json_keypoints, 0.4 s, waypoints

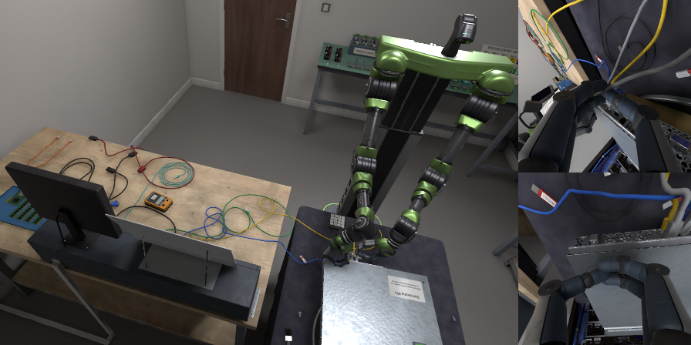R 741 -263 934, 26 3 -97, -5 100 1, 0, tips 0 -2 126, 12 1 126, -12 2 129. L 649 -154 927, 14 -80 -58, 46 57 -68, 0, tips 0 6 145, 12 -5 146, -12 -4 146. Base. Camera 1465 -524 2107, -70 -11 -70, -24 97 8
{"right": {"points": [710.0, -265.9, 1049.5, 741.8, -272.8, 933.6, 740.8, -252.8, 933.9], "thumb": [0.0, -1.5, 126.3], "index": [11.5, 0.8, 125.9], "middle": [-11.5, 2.2, 129.3]}, "left": {"points": [632.6, -57.8, 996.6, 653.3, -148.5, 920.1, 644.2, -159.9, 933.8], "thumb": [0.0, 6.5, 144.9], "index": [11.5, -4.8, 146.3], "middle": [-11.5, -4.4, 146.4]}, "base": [0.0, 0.0, 0.000]}

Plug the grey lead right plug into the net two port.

{"right": {"points": [708.3, -266.5, 1042.4, 740.0, -273.2, 926.4, 739.0, -253.3, 926.7], "thumb": [0.0, 3.5, 123.3], "index": [11.5, -2.4, 126.6], "middle": [-11.5, -2.2, 126.2]}, "left": {"points": [636.6, -56.8, 998.5, 653.8, -147.5, 921.2, 644.7, -158.8, 935.0], "thumb": [0.0, -14.6, 133.0], "index": [11.5, 11.6, 138.0], "middle": [-11.5, 13.4, 138.0]}, "base": [-0.1, -0.4, 0.000]}
